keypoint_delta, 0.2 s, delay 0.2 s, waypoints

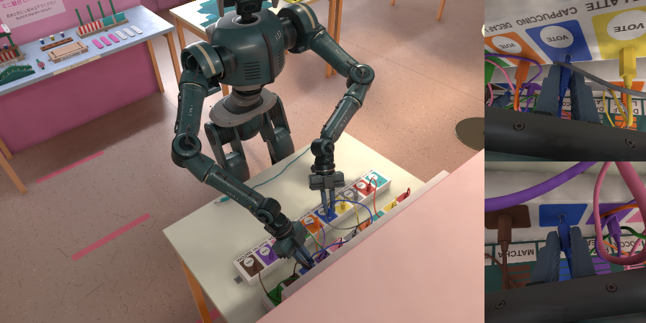R 101 1042 644, 52 78 -36, 57 1 82, 13. L 198 1044 846, 6 78 -62, 100 -2 7, 13. Base. Camera 1119, -6 68 73, 100 9 0

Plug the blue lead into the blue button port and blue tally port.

R499527502499508517484508495 L501525500490504507516504508 B500500500
